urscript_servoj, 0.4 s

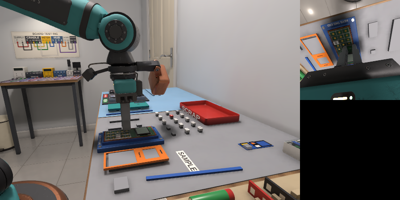R joints 12 -8 121 0 67 -18, 535 -98 41, 0 0 -100, -11 99 0, 14. Camera 547 -539 211, 12 96 -24, 99 -13 -2
servoj([0.2027, -0.1462, 2.1078, -0.0003, 1.1776, -0.3109])
rq_move(222)

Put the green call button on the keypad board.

servoj([0.2038, -0.1443, 2.1100, -0.0003, 1.1745, -0.3121])
rq_move(208)
